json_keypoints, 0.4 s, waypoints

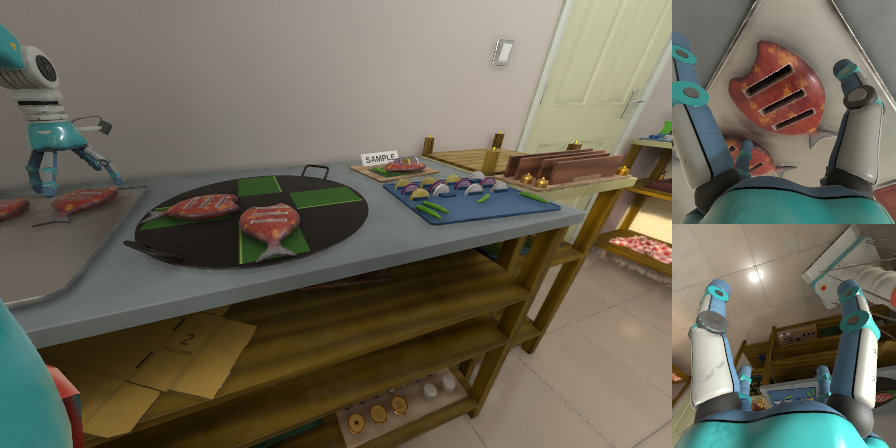R 301 -379 311, 0 0 -100, 0 100 0, 126, tips 0 -73 123, 72 0 123, 0 72 123, -72 0 123. L 186 820 51, 1 1 -100, 86 -50 1, 123, tips 0 68 123, 96 0 108, 0 -68 124, -96 0 109. Base. Head 40 27. Camera 147 59 218, 68 57 -45, 64 -77 0
{"right": {"points": [301.3, -378.9, 430.6, 301.2, -452.0, 310.6, 301.1, -305.9, 310.6], "thumb": [0.0, -72.6, 123.2], "index": [72.4, 0.0, 123.3], "middle": [0.0, 72.4, 123.3], "ring": [-72.4, 0.0, 123.3]}, "left": {"points": [185.0, 819.2, 170.6, 248.2, 783.8, 51.0, 124.4, 856.0, 50.1], "thumb": [0.0, 68.4, 123.3], "index": [95.8, 0.0, 108.5], "middle": [0.0, -68.3, 123.6], "ring": [-96.2, 0.0, 108.6]}, "base": [0.0, 0.0, 0.000], "head": [0.698, 0.471]}

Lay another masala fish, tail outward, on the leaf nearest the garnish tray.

{"right": {"points": [301.3, -378.7, 430.8, 301.3, -451.7, 310.8, 301.2, -305.6, 310.8], "index": [72.3, 0.0, 123.3]}, "left": {"points": [184.0, 818.8, 142.8, 244.6, 779.4, 23.1, 124.5, 858.3, 22.6], "thumb": [0.0, 68.2, 123.2], "index": [95.4, 0.0, 108.9]}, "base": [0.2, 0.0, 0.000], "head": [0.689, 0.471]}
